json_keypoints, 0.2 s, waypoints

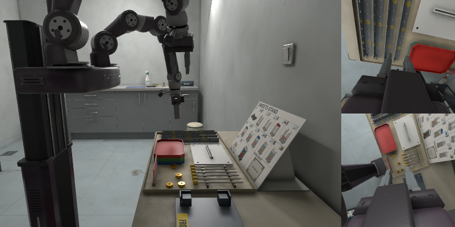R 405 -70 434, 7 38 -92, 98 -17 1, 38. L 401 370 169, 6 -1 -100, 0 -100 1, 34. Base. Camera 371 -900 444, -1 98 -20, 100 0 -1
{"right": {"points": [396.0, -115.9, 544.1, 376.5, -65.0, 433.4, 433.3, -75.1, 433.8]}, "left": {"points": [393.3, 371.1, 288.7, 400.8, 343.3, 169.1, 400.9, 397.6, 168.8]}, "base": [0.0, 0.0, 0.000]}

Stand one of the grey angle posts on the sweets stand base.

{"right": {"points": [395.7, -116.5, 543.9, 376.2, -65.1, 433.4, 433.0, -75.3, 433.7]}, "left": {"points": [396.7, 382.4, 249.0, 421.1, 355.2, 131.5, 421.2, 409.5, 131.5]}, "base": [-0.1, 0.1, 0.000]}
